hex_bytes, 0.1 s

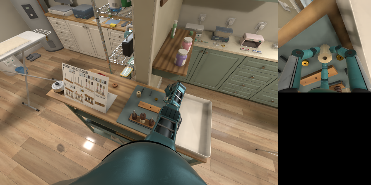R 237 766 512, 0 100 0, 11 0 -99, 31, tips 0 -23 152, 21 12 152, -21 12 152. Base. Camera 816, 0 79 61, 100 0 0

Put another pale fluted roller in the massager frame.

8018007CF7FF8007F2E56800800800800800800800800800800800800
